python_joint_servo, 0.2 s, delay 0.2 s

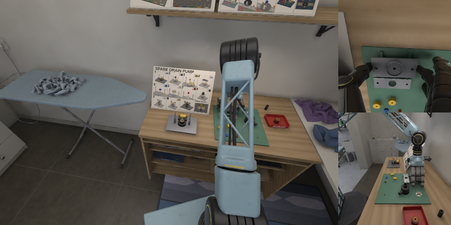R joints 20 55 -20 79 21 51 67, 731 -428 843, -1 0 -100, -39 -92 0, 114, tips 0 -70 176, 30 104 172, 0 67 178, -30 103 172. Torso joints 485. Camera 19 183 1639, 68 -17 -71, -24 -97 0
arm.servo_j([0.355, 0.952, -0.355, 1.373, 0.373, 0.891, 1.161])
arm.gripper.move(0.114)
arm.move_thumb(0.000, -0.070, 0.176)
arm.move_index(0.030, 0.104, 0.172)
arm.move_middle(0.000, 0.067, 0.178)
arm.move_ring(-0.030, 0.103, 0.172)
torso.move(0.485)

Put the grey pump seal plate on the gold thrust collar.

arm.servo_j([0.352, 0.935, -0.360, 1.372, 0.368, 0.910, 1.164])
arm.gripper.move(0.099)
arm.move_thumb(0.000, -0.055, 0.177)
arm.move_index(0.030, 0.097, 0.175)
arm.move_middle(0.000, 0.042, 0.179)
arm.move_ring(-0.030, 0.095, 0.177)
